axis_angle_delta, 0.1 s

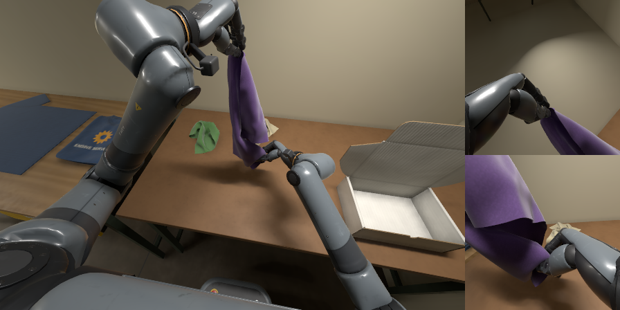R 557 -25 135, 4 76 -65, 100 -2 3, 0, tips 16 38 125, 24 51 125, 6 49 125, -13 48 121. L 549 65 504, 66 -31 -68, -62 29 -73, 0, tips 18 -37 125, 24 -52 125, 6 -51 126, -13 -47 121. Base. Head 9 49. Camera 127 12 624, 65 10 -75, 15 -99 0

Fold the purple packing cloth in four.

right position: -0.9 -3.3 1.0; rotation: -0.93 -0.26 -0.24 4.2; thumb: 0.5 3.4 -1.5; index: -0.2 -1.9 -0.9; middle: 0.0 -1.0 -0.6; ring: 0.0 0.0 0.0
left position: -0.7 3.0 -2.5; rotation: 0.42 0.91 0.00 5.4; gripper: 0.1; thumb: 0.3 -3.3 -1.5; index: -0.1 1.8 -0.8; middle: 0.0 1.1 -0.6; ring: 0.0 0.0 0.0
